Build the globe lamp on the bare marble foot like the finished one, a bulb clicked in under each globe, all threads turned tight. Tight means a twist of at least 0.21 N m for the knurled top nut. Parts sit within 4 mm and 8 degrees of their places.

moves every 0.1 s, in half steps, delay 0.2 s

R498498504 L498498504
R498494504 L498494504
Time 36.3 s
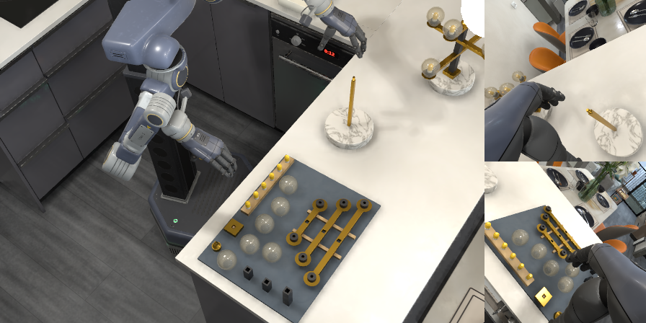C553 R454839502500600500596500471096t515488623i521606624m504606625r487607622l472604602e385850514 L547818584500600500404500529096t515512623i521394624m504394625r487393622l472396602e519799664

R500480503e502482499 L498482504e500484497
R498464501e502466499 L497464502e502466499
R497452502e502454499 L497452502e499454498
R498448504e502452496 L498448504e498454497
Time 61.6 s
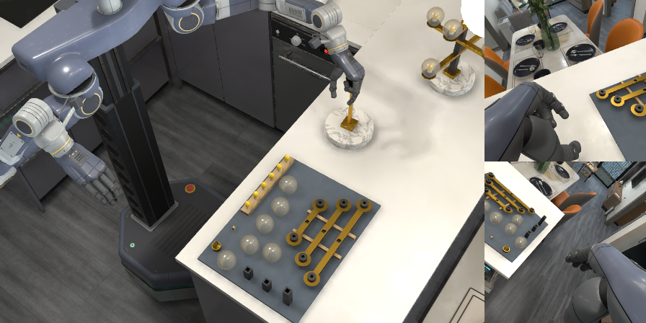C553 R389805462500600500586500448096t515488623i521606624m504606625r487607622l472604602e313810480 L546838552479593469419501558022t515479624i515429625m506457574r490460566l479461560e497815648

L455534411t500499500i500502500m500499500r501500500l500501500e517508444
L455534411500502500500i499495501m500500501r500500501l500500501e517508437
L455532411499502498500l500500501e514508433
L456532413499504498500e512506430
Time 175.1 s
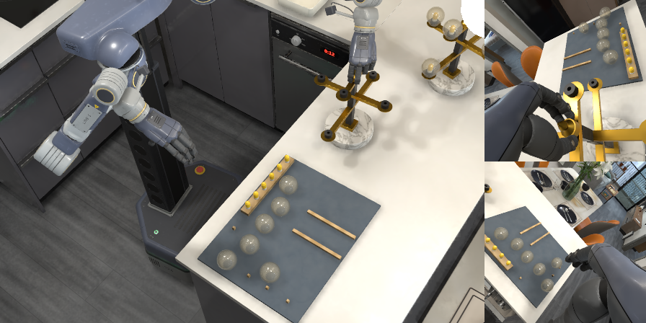C553 R432805489500600500594500466096t515488623i521606624m504606625r487607622l472604602e354810493 L558836575499600500518500598020t514472625i525436626m505437625r490457556l478458551e518805658

L495496506499408498500m500497500e489468549
L497498502499412498500m500499500e492458526
L499500498498412501500m500501500
L500500500498412501500m500502499e505486481
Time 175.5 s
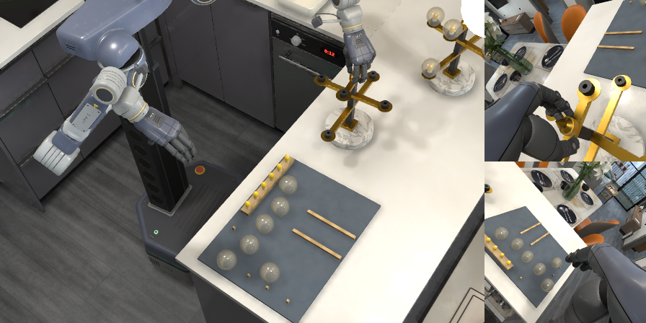C553 R431804490501600500594499466096t515488623i521606624m504606625r487607622l472604602e354810492 L557837576500600500457499590029t515475625i525431626m505431625r490457556l478458551e516801669

L498500501500408500500m500503499e512510460
L496498501499400498500t500497499i499504499m501501500r500502505l500502504
L496498501499394498500t500494500i499507500m501504501r500503510l501503509
L498498501500394500500l501502508e511476406
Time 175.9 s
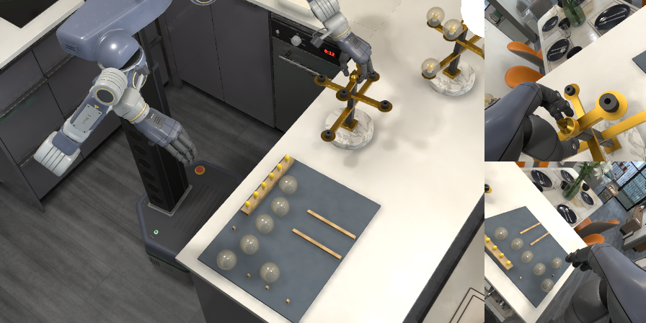C553 R432805489500600500594500466096t515488623i521606624m504606625r487607622l472604602e354810492 L557837576499600500410499543028t515475625i525431626m505433625r490457556l478459551e517797666

L498498501500454500500t500496500i499500500m500502500
L498500504501542502500i499503499m500502499
L498500507501594502500t501491497i499507498m500505498r500499499l500499499e490518579
L497500510500604500500t501487496i499509498m500508497r500500497l501500497
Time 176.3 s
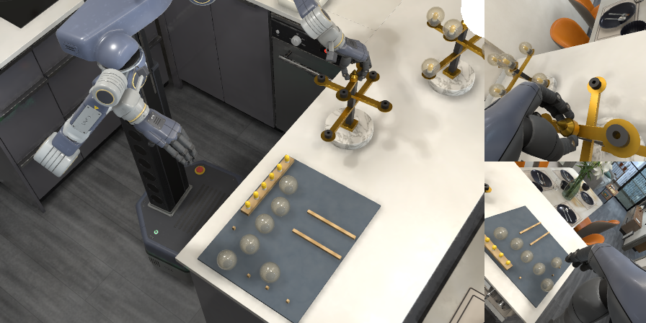C553 R432805488500600500594500466096t515488623i521606624m504606625r487607622l472604602e354810492 L557837575500600500400500498021t515471625i524434626m506435626r490460566l479461560e519793652

L498498507498602501500t500485495i499509497m500508497l501500497e487526558
L500498503498596501500t499485495i499511497m499510496r500500497
L500498503499592498500t499485495r500500497l500500497e497536512
L500498503497592500500t499484495i498510497r500500497
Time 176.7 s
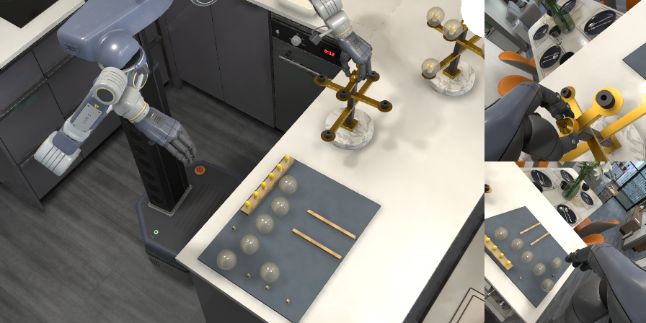C553 R432804489500600500594499466096t515488623i521606624m504606625r487607622l472604602e354810492 L557837576499600500426499567018t517468624i524435626m507435625r490460563l479461557e516798667

L500498503498592501500t499486496i498508498m500508497
L500498503498596501500t500494498i499503499m500503499r500499500l500500501e513516445
L500498503500600500500t501500500i501500500m500499500r500500502
L498498501499542498500t500502500i501498500m500498500
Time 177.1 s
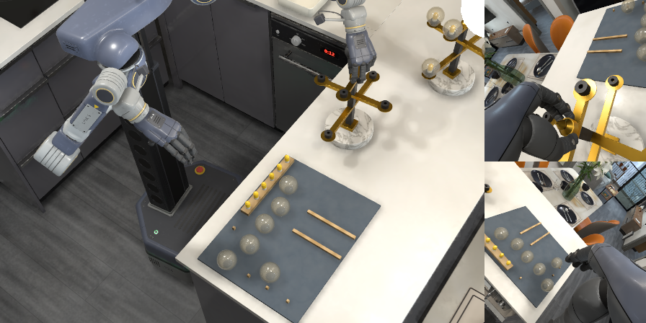C553 R432805489501600500594499466096t515488623i521606624m504606625r487607622l472604602e354810492 L557837576499600501485499599018t516469624i524436626m506436625r491460560l479461554e517806666

L497498502499460498500t500503500i500497500m500497500e494502532
L496498505500414500500
L495498506500406500500e487478555
L497498502499406498500e494462535
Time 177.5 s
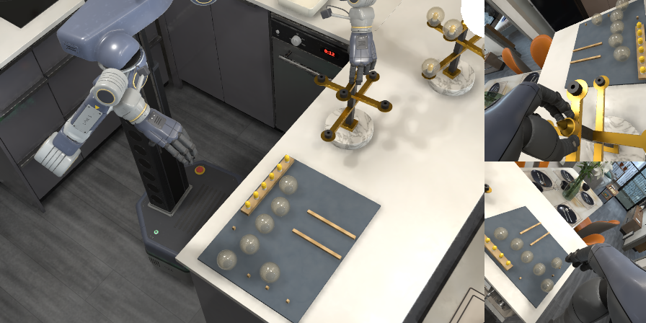C553 R432805489500600500594500466096t515488623i521606624m504606625r487607622l472604602e354810492 L558837576499600501493499600024t516472624i524433626m506433625r491460562l479461556e518806662

Re503500498 L498500501499408498500e497472510
Re502500499 L500500500500408500500m500502499e505504481
L499500498498404501500
L497500500498398501500t499499500i499504499m501502500r499500504l500500504
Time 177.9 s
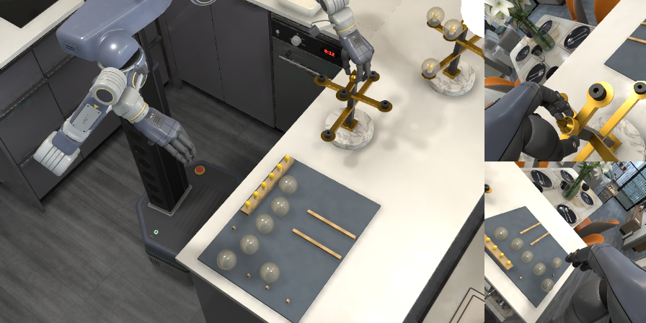C553 R432804489501600500594499466096t515488623i521606624m504606625r487607622l472604602e354810492 L557837576500600500431500572026t516472624i524432626m506431625r491460562l479461556e516801669

L497496502500394500500t499496500i499507499m501504500
L497496502502394499500i500502499m500502500
L497498502502456499500t499497500m500499500
L497500502500542500500t501497499i499503499m500502499e497508535
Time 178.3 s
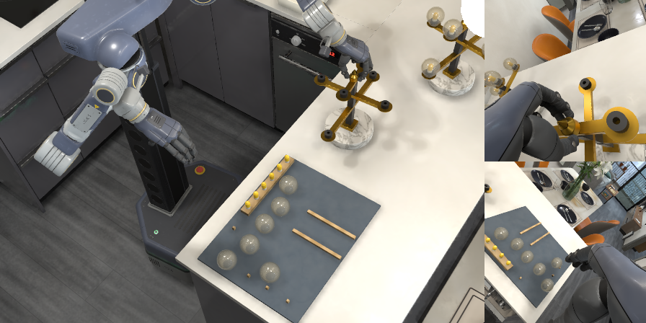C553 R432805489500600500594500466096t515488623i521606624m504606625r487607622l472604602e354810492 L557837576500600499400500504021t515471624i524434626m507434625r490460565l479461559e518799658

L499500506498594501500t502491497i499507499m500506498r500499498l500500498
Re502498499 L499500508498606501500t502489497i499508499m500507498r500500497l501500497e486528574
L498500504500602500500t500489497i499508498e487520555
L498500501500596500500t499488496i498510497m500507497r500500497l501499497
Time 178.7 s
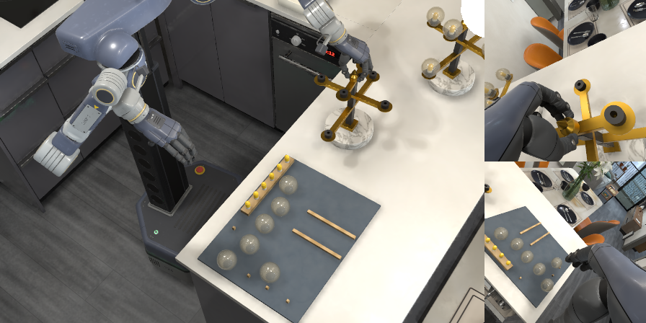C553 R432805489501600500594499466096t515488623i521606624m504606625r487607622l472604602e354810492 L557837576499600499407500536019t517469624i524434625m506435625r490460565l478461558e518800660

L498498501498592501500t499486495i498511497m500508497r500500497
L498498501498590501500t500485495l500500498e501526489
L497498502500592500500t501487496i499509498m500507498r500500498l500500498
L497498502500596500500t501495499i500503499m500503499r500499500l500500499
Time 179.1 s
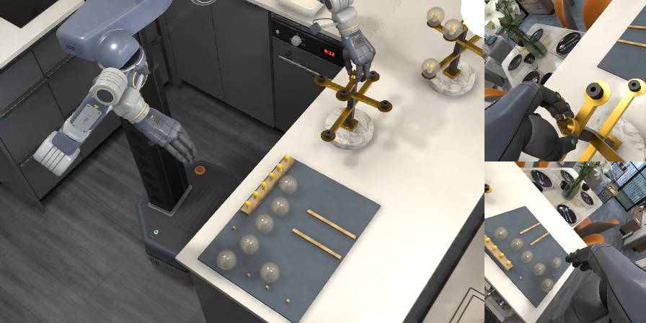C553 R432805489500600500594499466096t515488623i521606624m504606625r487607622l472604602e354810492 L558837576499600500452500588018t515468624i524435625m506435625r490460561l479460555e516806668

L497498502500600500500t501500500i500499500m500499500r500500501l500500501
L496498501499574498500t501502500i500498500m500498500
L496498501499534498500t500502500i500498500m500498500
hold
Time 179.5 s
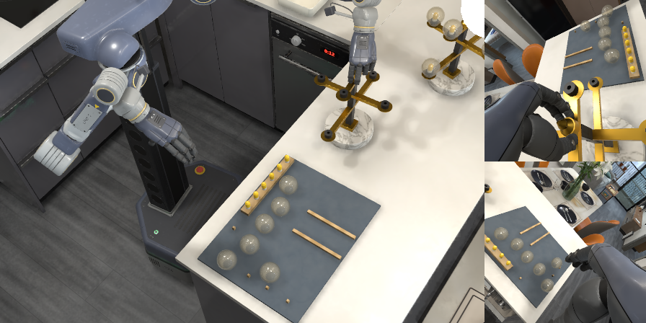C553 R432805489500600500594500466096t515488623i521606624m504606625r487607622l472604602e354810493 L558837576499600500520500598021t515470624i524434625m506434625r490460561l478460555e518808657

hold
hold
Rm500497500
Ri498500500m500480498r500487501l500497502
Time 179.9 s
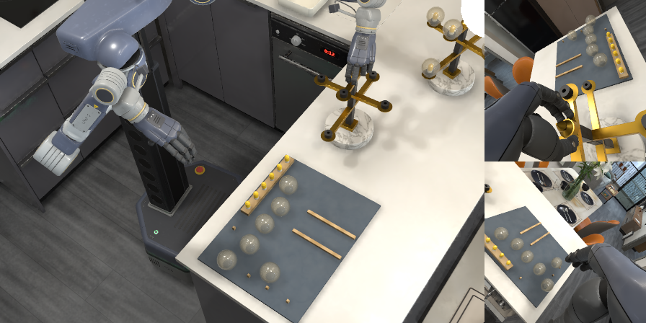C553 R431805489501600500594499466096t515488623i521606624m504606625r487607622l472604602e354810493 L557837576499600500528500596024t515472624i524432625m506432625r490460561l478460555e518807654

Ri496500500m500453483r500460494l502476507
Ri495500500m502445459r502440468l506444494
Rm503463455r503452451l507441464
Ri498500500m502487469r502478456l504465454
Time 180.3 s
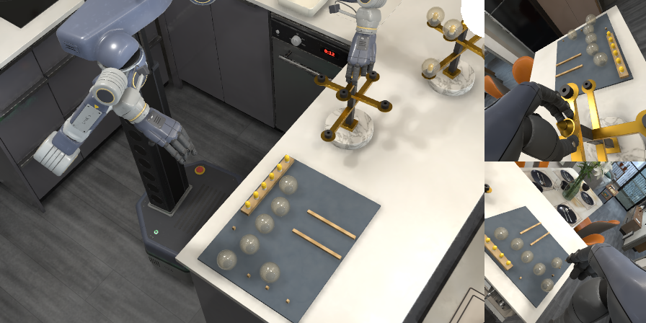C553 R432805489500600500594500466084t515488623i518605624m504568615r487575619l473586609e354810492 L558837576499600500528500596024t515472624i524432625m506432625r490460561l478460555e518807653

Rr501496477l501494469
Rl500501487
Rt500501500i500498500r500500497 L497500502500498500500
R517504512506500498500t500510501i500490501 L500500503500468500500e498498530
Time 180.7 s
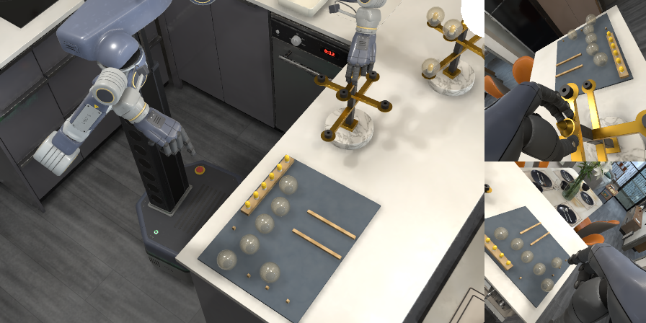C553 R432805489500600500594499466072t515488623i515605624m506544575r490540568l478539563e354810493 L558837576500600500528500596024t515472624i524432625m506432625r490460561l478460555e518807653

R542512525515502493500t500514501i500486501 L500500503500426500500
R561516536520504490500t500515501i500485501 L498500504500406500500
R572518541523504487500t500513500i500486500 L497500502498406501500
R576522543525504486500t500513500i500487500 L496498501498408501500
